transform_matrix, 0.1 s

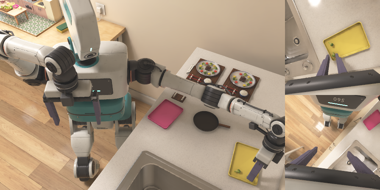R 372 5 278, 0 0 -100, 0 100 0, 128. L 468 636 42, 14 -14 -98, -71 67 -20, 25. Base. Camera 929 210 991, -68 1 -73, 2 100 0
right matrix: -1.000 0.002 0.001 0.372 0.002 1.000 0.002 0.005 -0.001 0.002 -1.000 0.278; gripper: 0.128
left matrix: -0.687 -0.712 0.144 0.468 -0.726 0.673 -0.138 0.636 0.002 -0.199 -0.980 0.042; gripper: 0.025
base: 0.000 0.000 0.000

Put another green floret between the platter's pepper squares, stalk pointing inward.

right matrix: -1.000 0.002 0.000 0.372 0.002 1.000 0.002 0.004 0.000 0.002 -1.000 0.278
left matrix: -0.703 -0.697 0.142 0.467 -0.711 0.689 -0.141 0.637 0.001 -0.200 -0.980 0.040
